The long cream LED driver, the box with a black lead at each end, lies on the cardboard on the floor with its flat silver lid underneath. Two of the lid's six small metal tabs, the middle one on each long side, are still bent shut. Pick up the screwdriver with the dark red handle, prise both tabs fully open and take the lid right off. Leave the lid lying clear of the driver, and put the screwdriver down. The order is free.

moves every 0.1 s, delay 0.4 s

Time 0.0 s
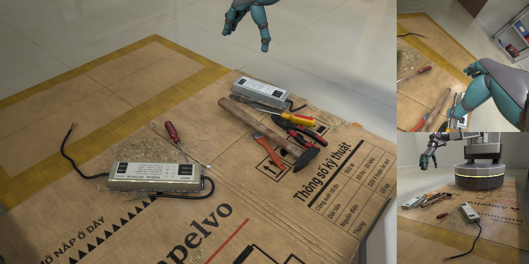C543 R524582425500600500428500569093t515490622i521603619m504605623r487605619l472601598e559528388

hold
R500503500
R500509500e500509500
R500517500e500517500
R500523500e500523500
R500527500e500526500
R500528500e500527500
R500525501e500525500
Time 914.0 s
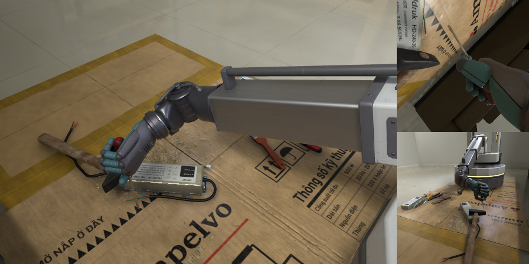C543 R442620363402518506500533406000t548587566i520530573m505529574r491526569l477525566e509588371

Ri503498499r501500496l503501492
Ri502499499r500500494l501500492
Ri500499499r499500492l499499495
Ri498501500r498500493l498498500
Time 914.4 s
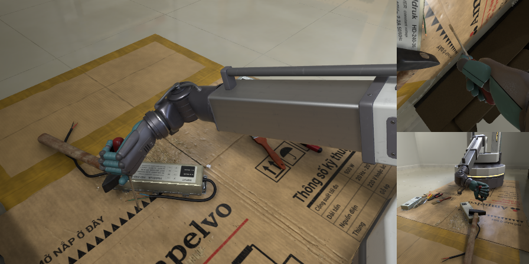C543 R442620363402518506500533406000t546588564i519532574m505529574r492526570l479529567e509588371

Ri496502500r499500501l498499505
Rr500500504
Ri496502500r501500505l500500504
Ri498501501
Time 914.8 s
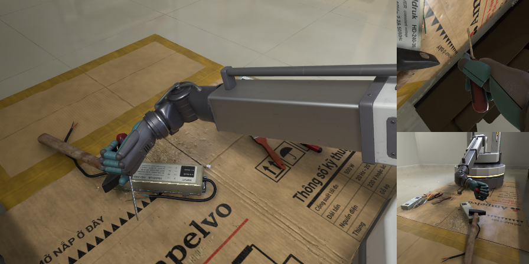C543 R442620363402518506500533406000t540589562i521530573m505529574r492526564l480529558e509588371

Ri500500501l500500501
Ri503499501
hold
Rt499501498i503498499
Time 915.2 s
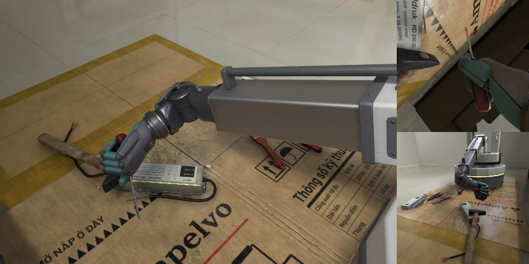C543 R442620363402518506500533406000t540589562i517533573m505529574r492526567l479528564e509588371

R502496502501498502500i502498498
R504492505504496504500i501498497
R506489507506495505500i499499497
R507487508507494506500i498501497
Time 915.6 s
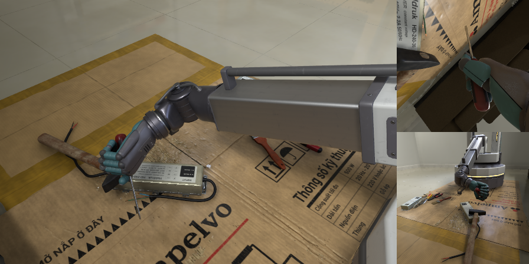C543 R442620363402518506500533406000t540589562i519532575m505529574r492526568l479528564e509588371

R507487509508493507500i497502498
R508487509508493508500i497503500
R508488508508493507500
R509488508507493507500
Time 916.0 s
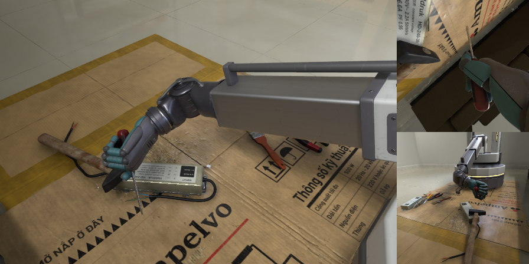C543 R444616365401512501503539408000t540589560i520530573m505529574r492526568l479528564e510586374

R509489509507493507500
R510491511508493507500t497501498i503498501
R510493514508493507500i504496502
R511494517508493507500i504496502
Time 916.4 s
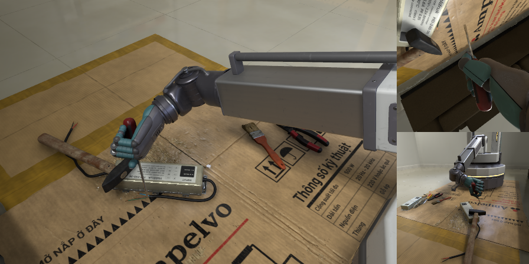C543 R447610368400502492508550414000t541590560i517533573m505529574r492526568l479528564e513583379

R512496519507493508500i504497502
R512497520507493507500i501499500
R513498521508493507500i499502498m501500500
R512499521508493507500
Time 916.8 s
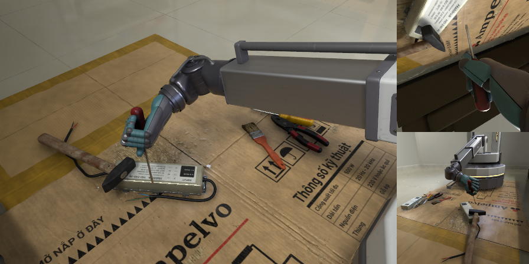C543 R451607372402494482511560421000t540590559i520531574m505529574r492526568l479528564e516582386

R512503519507493507500
R510506516506494505500t497500499i497502499
R507510510504497503500t496501499i496502499m499500500
R503513505t496501498i496502499
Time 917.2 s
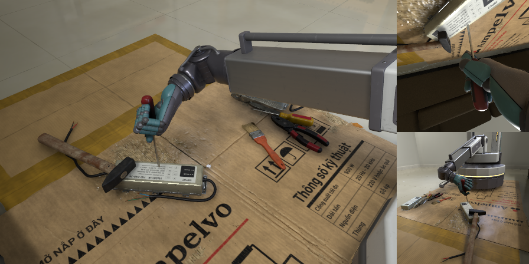C543 R457605380405486471512570430000t540591558i521530574m506529574r492526568l479528564e519582396

R500514501
R500513500500500500500
R500513499i502498499
R500512500
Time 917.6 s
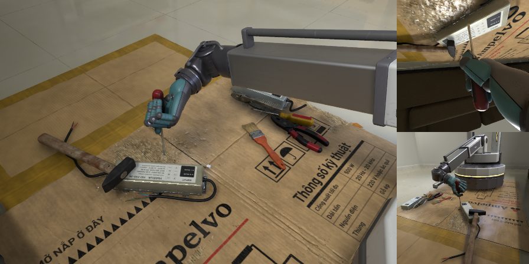C543 R461608386409483463511576436000t540590558i518532574m506529574r492526568l479528564e520586402

R499508500
hold
hold
hold
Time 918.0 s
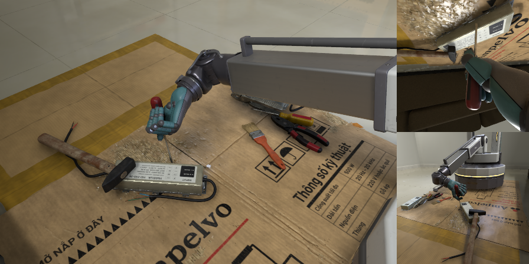C543 R461614386409482463511576436000t540591556i518532573m505529574r492526568l479528564e520591402

hold
hold
hold
hold
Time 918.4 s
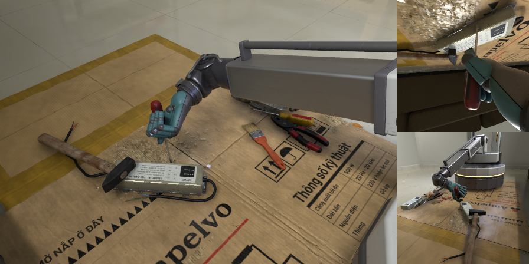C543 R460615386409482463511576436000t540591556i519531573m505529574r492526568l479528564e520592402

hold
R502499499501498502500
R504498498502496505500
R504497498502495506500
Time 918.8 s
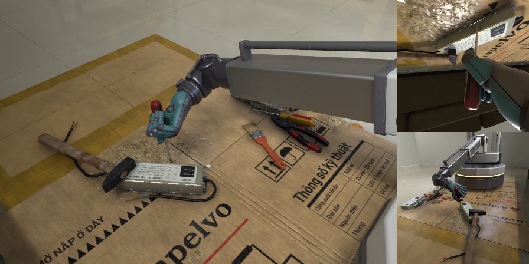C543 R460615386409482463511576436000t540591556i519531573m505529574r492526568l479528564e520592402

R504497498502495506500
R504498498503496506500
R505498497503495506500
R504498497502495506500
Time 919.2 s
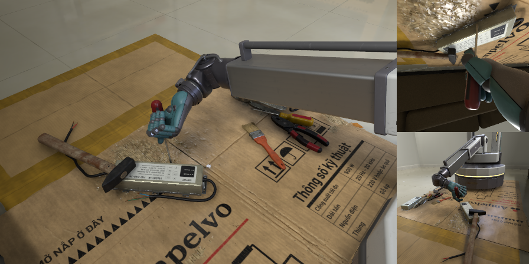C543 R462615385411479460510578438000t540591556i519531573m505529574r492526568l479528564e520592403

R504499497502495506500
R504500496502495507500
R504500496502496507500
R504500496502496506500
